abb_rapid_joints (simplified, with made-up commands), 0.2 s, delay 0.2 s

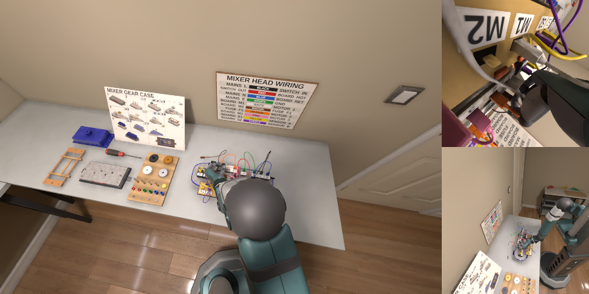R joints -99 57 113 -60 -90, -3 614 120, 48 84 -27, -88 44 -20, 0, tips 18 42 106, 19 51 109, 7 45 62. Torso joints 738. Base. Head 82 58. Camera -50 238 856, 7 53 -85, 99 -14 0
MoveAbsJ [-99.0,56.8,113.2,-60.4,-89.6], v10, fine, tool0;
g_MoveTo 0.0;
Set_thumb [18.1,42.0,106.5];
Set_index [19.0,51.3,108.5];
Set_middle [6.8,45.2,62.1];
Set_torso [738.4];
Set_base [0.0,0.0,0.0];
Set_head [82.0,58.1];

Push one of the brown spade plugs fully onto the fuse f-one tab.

MoveAbsJ [-98.8,58.7,112.5,-61.1,-90.1], v50, fine, tool0;
g_MoveTo 0.4;
Set_thumb [23.1,68.3,84.1];
Set_index [26.1,27.1,85.5];
Set_middle [6.7,45.0,61.5];
Set_torso [737.2];
